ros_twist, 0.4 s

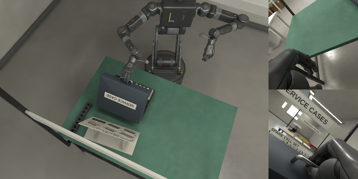R 702 -415 1133, 62 -26 -74, 68 -29 67, 0, tips 16 43 123, 24 50 125, 5 47 124, -10 43 56, -22 42 51. L 382 234 1002, 1 -7 -100, -99 14 -2, 27, tips 15 -26 124, 23 -67 125, 6 -68 125, -10 -41 66, -22 -39 59. Base. Camera 1484 -319 2564, -44 -2 -90, -3 100 -1

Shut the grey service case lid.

right_twist: {linear: {x: -0.078, y: 0.034, z: -0.049}, angular: {x: -0.04, y: -0.10, z: 0.00}}
right_gripper: {position: 0.000}
right_thumb: {thumb_x: 0.000, thumb_y: 0.000, thumb_z: 0.000}
right_index: {index_x: 0.000, index_y: 0.000, index_z: 0.000}
right_middle: {middle_x: 0.000, middle_y: 0.000, middle_z: 0.000}
right_ring: {ring_x: 0.000, ring_y: 0.000, ring_z: 0.000}
right_little: {little_x: 0.000, little_y: 0.000, little_z: 0.000}
left_twist: {linear: {x: 0.000, y: 0.000, z: 0.000}, angular: {x: 0.00, y: 0.00, z: 0.00}}
left_gripper: {position: 0.027}
left_thumb: {thumb_x: 0.000, thumb_y: 0.000, thumb_z: 0.000}
left_index: {index_x: 0.000, index_y: 0.000, index_z: 0.000}
left_middle: {middle_x: 0.000, middle_y: 0.000, middle_z: 0.000}
left_ring: {ring_x: 0.000, ring_y: 0.000, ring_z: 0.000}
left_little: {little_x: 0.000, little_y: 0.000, little_z: 0.000}
cmd_vel: {linear: {x: 0.000, y: 0.000}, angular: {z: 0.000}}
